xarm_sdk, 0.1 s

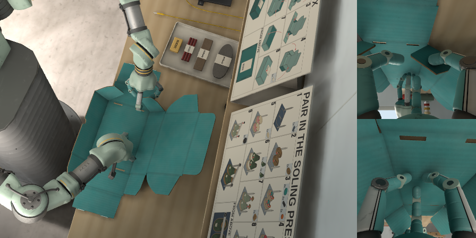R 522 7 21, -2 29 -96, -91 38 14, 23, tips 0 -19 147, 17 10 147, -16 10 147. L 526 180 71, 6 -34 -94, 78 60 -17, 48, tips 0 32 133, 28 -16 133, -28 -16 133. Base. Camera 804 -390 1593, -8 34 -94, 94 33 4
right.set_servo_cartesian([521.6, 7.0, 21.0, 171.7, 15.0, -115.0])
right.set_gripper_position(136)
right.move_thumb(0.0, -19.4, 146.5)
right.move_index(16.8, 9.8, 146.7)
right.move_middle(-16.5, 9.8, 146.8)
left.set_servo_cartesian([525.7, 179.7, 71.0, -170.0, 17.4, 130.3])
left.set_gripper_position(289)
left.move_thumb(0.0, 31.9, 133.1)
left.move_index(28.1, -15.9, 133.1)
left.move_middle(-28.0, -16.3, 133.2)
base.move(0.0, 0.0, 0.0)

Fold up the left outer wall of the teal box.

right.set_servo_cartesian([518.1, 7.0, 9.3, 171.2, 14.9, -114.9])
right.set_gripper_position(239)
right.move_thumb(0.0, -25.2, 148.8)
right.move_index(34.8, 17.1, 152.3)
right.move_middle(-16.7, 10.0, 147.0)
left.set_servo_cartesian([526.9, 186.6, 69.1, -170.3, 17.3, 129.3])
left.set_gripper_position(291)
left.move_thumb(0.0, 32.1, 132.9)
left.move_index(27.9, -15.8, 132.8)
left.move_middle(-27.9, -15.6, 133.5)
base.move(0.0, 0.1, 0.0)
